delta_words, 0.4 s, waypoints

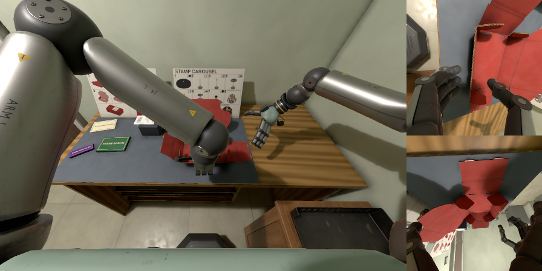R 217 465 457, -64 77 -3, 4 -1 -100, 126, tips 0 -100 127, 23 102 129, 0 102 129, -23 101 129. L 0 491 302, -2 90 44, -4 -44 90, 49, tips 0 34 145, 23 -33 147, 0 -33 147, -23 -33 147. Base. Head 0 48. Camera 611, 0 75 67, 100 0 0

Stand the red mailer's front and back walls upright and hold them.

R left 4 down 27 away 13 tipnear 2 ccw 7 tipleft 5t500508507i500490506m500489506r500490506 L left 2 down 15 away 6 close 10t500495500i500505500m500505500r500505500
